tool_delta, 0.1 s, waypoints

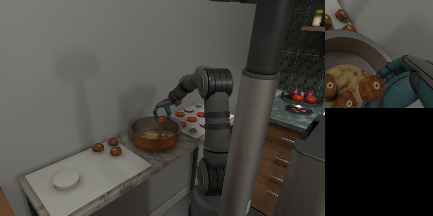R 10 471 957, -2 100 0, -90 -1 43, 37, tips 13 14 105, 18 64 106, 3 63 105. Base. Camera 586, 1 40 92, 100 -2 0

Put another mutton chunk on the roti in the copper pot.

R466496500500499511486t500506499i500497500m500496499 B501500501
